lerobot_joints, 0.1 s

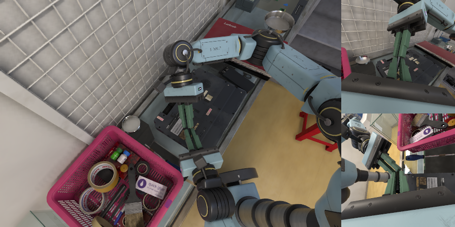R joints 6 72 5 104 -57 91 -31, 350 -355 196, 1 76 -65, 76 -42 -49, 9. L joints 69 -6 -89 86 -132 18 18, 349 -326 185, 7 -97 -25, -100 -6 -6, 8. Torso joints 404. Camera 413 -145 734, -3 -43 -90, -98 17 -5
{"right_j1.pos": 6.5, "right_j2.pos": 72.3, "right_j3.pos": 5.0, "right_j4.pos": 103.9, "right_j5.pos": -56.7, "right_j6.pos": 90.6, "right_j7.pos": -30.5, "right_grip.pos": 8, "left_j1.pos": 68.9, "left_j2.pos": -6.4, "left_j3.pos": -89.0, "left_j4.pos": 86.1, "left_j5.pos": -132.2, "left_j6.pos": 17.5, "left_j7.pos": 17.9, "left_grip.pos": 8, "t1.pos": 403.7}

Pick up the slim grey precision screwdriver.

{"right_j1.pos": 6.5, "right_j2.pos": 72.3, "right_j3.pos": 5.0, "right_j4.pos": 103.8, "right_j5.pos": -56.8, "right_j6.pos": 90.6, "right_j7.pos": -30.5, "right_grip.pos": 0, "left_j1.pos": 68.9, "left_j2.pos": -6.4, "left_j3.pos": -89.0, "left_j4.pos": 86.2, "left_j5.pos": -132.2, "left_j6.pos": 17.5, "left_j7.pos": 18.0, "left_grip.pos": 0, "t1.pos": 403.7}
